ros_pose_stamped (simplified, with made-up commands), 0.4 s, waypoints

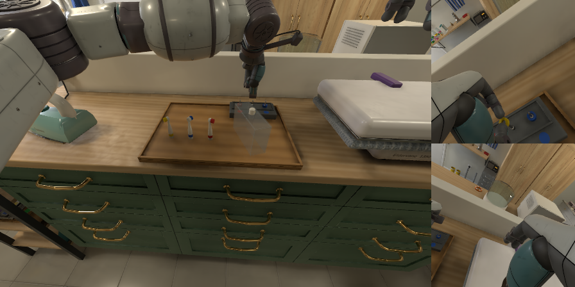R 730 -185 321, 0 0 -100, 100 0 0, 119, tips 21 -14 152, 30 130 154, 6 130 155. L 853 88 71, -10 -3 -99, -96 -25 11, 2, tips 24 -41 133, 27 -72 136, 9 -54 86. Camera 257 27 343, 73 24 -65, 31 -95 0
right_pose: {position: {x: 0.7304, y: -0.1850, z: 0.3209}, orientation: {x: 0.707, y: 0.707, z: 0.000, w: 0.000}}
right_gripper: {position: 0.1190}
right_thumb: {thumb_x: 0.0213, thumb_y: -0.0135, thumb_z: 0.1519}
right_index: {index_x: 0.0300, index_y: 0.1296, index_z: 0.1536}
right_middle: {middle_x: 0.0057, middle_y: 0.1302, middle_z: 0.1545}
left_pose: {position: {x: 0.8527, y: 0.0880, z: 0.0706}, orientation: {x: 0.788, y: -0.613, z: -0.032, w: 0.043}}
left_gripper: {position: 0.0017}
left_thumb: {thumb_x: 0.0237, thumb_y: -0.0409, thumb_z: 0.1334}
left_index: {index_x: 0.0269, index_y: -0.0718, index_z: 0.1358}
left_middle: {middle_x: 0.0086, middle_y: -0.0541, middle_z: 0.0859}

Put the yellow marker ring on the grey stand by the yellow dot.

right_pose: {position: {x: 0.7304, y: -0.1858, z: 0.3208}, orientation: {x: 0.707, y: 0.707, z: 0.000, w: 0.000}}
left_pose: {position: {x: 0.8527, y: 0.0869, z: 0.0678}, orientation: {x: 0.787, y: -0.615, z: -0.031, w: 0.042}}
left_gripper: {position: 0.0000}
left_thumb: {thumb_x: 0.0239, thumb_y: -0.0438, thumb_z: 0.1323}
left_index: {index_x: 0.0268, index_y: -0.0699, index_z: 0.1351}
